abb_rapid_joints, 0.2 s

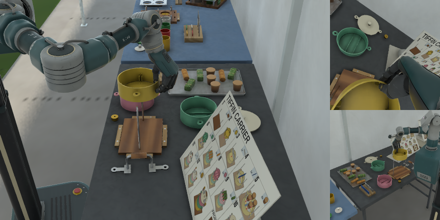R joints 87 67 -87 112 71 -87 73, 489 -277 227, -31 13 -94, 82 -46 -33, 0, tips 15 38 124, 21 51 126, 4 52 125, -12 46 121, -27 49 109. Torso joints 773. Base. Camera 259 -1294 867, 19 79 -58, 97 -25 -1
MoveAbsJ [87.1,67.3,-87.4,111.6,71.1,-87.1,72.7], vmax, fine, tool0;
g_MoveTo 0.0;
Set_thumb [15.4,38.0,123.9];
Set_index [20.9,51.3,125.7];
Set_middle [4.4,51.7,125.0];
Set_ring [-11.9,46.2,120.8];
Set_little [-27.3,49.2,109.4];
Set_torso [772.6];
Set_base [0.0,0.0,0.0];

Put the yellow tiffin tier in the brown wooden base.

MoveAbsJ [85.2,67.4,-88.0,111.3,69.7,-85.2,72.9], vmax, fine, tool0;
Set_thumb [16.5,50.6,119.7];
Set_index [20.1,42.1,122.1];
Set_middle [4.5,50.3,124.2];
Set_ring [-12.2,45.9,120.9];
Set_little [-27.2,49.2,109.4];
Set_base [-0.1,-0.1,0.0];
